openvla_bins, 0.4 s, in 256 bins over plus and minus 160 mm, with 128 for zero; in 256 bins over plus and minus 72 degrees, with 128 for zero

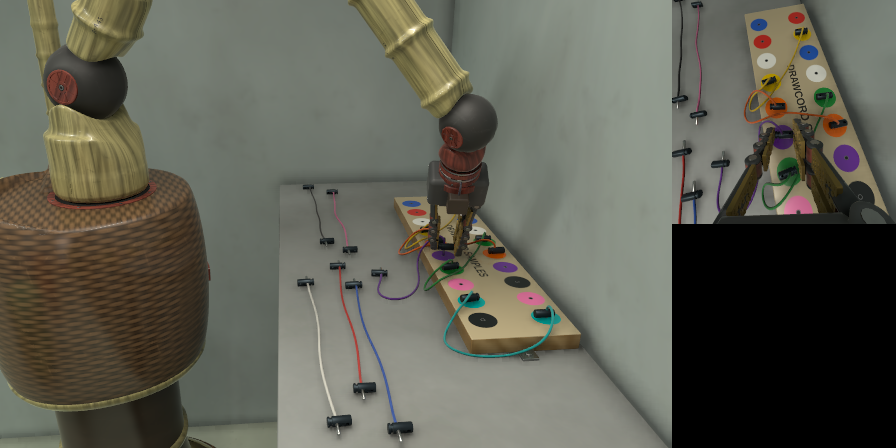R 200 28 1039, 4 62 78, 100 4 -8, 29. Base. Camera 475, 0 -93 -37

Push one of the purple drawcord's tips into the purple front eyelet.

128 130 133 94 127 131 51 128 128 128
